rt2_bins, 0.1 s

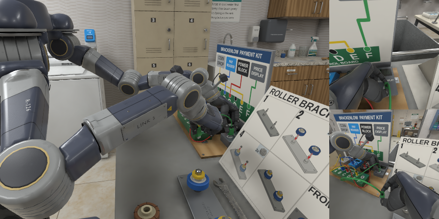R 525 -179 141, -5 57 -82, 100 10 0, 5, tips 7 32 124, 16 59 125, 6 45 63, -10 43 56, -22 42 51. L 700 -71 71, -4 -54 -84, -96 -21 18, 7, tips 11 -29 125, 16 -56 124, 7 -45 63, -10 -43 56, -22 -42 51. Base. Camera 305 -746 426, 18 92 -35, 98 -19 0

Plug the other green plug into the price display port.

0 128 128 128 128 128 128 255 128 128 128 128 128 128 128 128 128 128 128 128 128 128 128 128 128 128 128 128 134 255 128 128 128 128 128 128 128 128 128 128 128 128 128 128 128 128 128 128
